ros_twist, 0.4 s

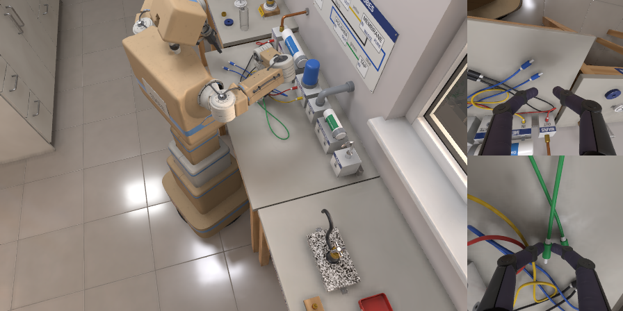R 402 -77 40, 8 6 -99, -90 44 -4, 7, tips 0 -8 144, 0 15 145. L 388 284 131, 39 0 -92, 24 97 10, 23, tips 0 21 146, 0 -19 146. Base. Camera -371 -938 1328, 28 44 -85, 79 -62 -6

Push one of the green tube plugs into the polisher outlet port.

right_twist: {linear: {x: -0.044, y: -0.228, z: 0.117}, angular: {x: 0.13, y: -0.42, z: -0.91}}
right_gripper: {position: 0.000}
right_thumb: {thumb_x: 0.000, thumb_y: 0.000, thumb_z: 0.000}
right_index: {index_x: 0.000, index_y: 0.000, index_z: 0.000}
left_twist: {linear: {x: -0.001, y: 0.000, z: 0.001}, angular: {x: 0.00, y: 0.00, z: 0.00}}
left_gripper: {position: 0.024}
left_thumb: {thumb_x: 0.000, thumb_y: 0.000, thumb_z: 0.000}
left_index: {index_x: 0.000, index_y: 0.000, index_z: 0.000}
cmd_vel: {linear: {x: 0.000, y: 0.000}, angular: {z: 0.000}}
